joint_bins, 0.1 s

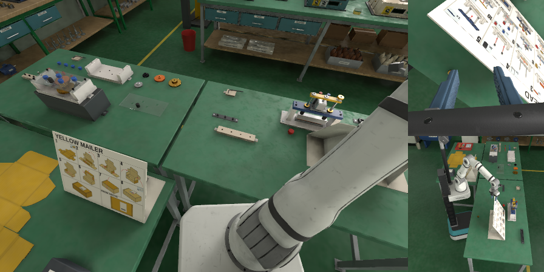R joints 56 24 90 0 65 97, 369 -458 323, 1 -1 -100, 45 -89 1, 46. Torso joints 591. Base. Head -2 53. Camera -3 147 764, 60 -2 -80, -4 -100 0

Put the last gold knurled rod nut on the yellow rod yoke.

134 123 140 128 121 101 106 128 128 128 128 128 128
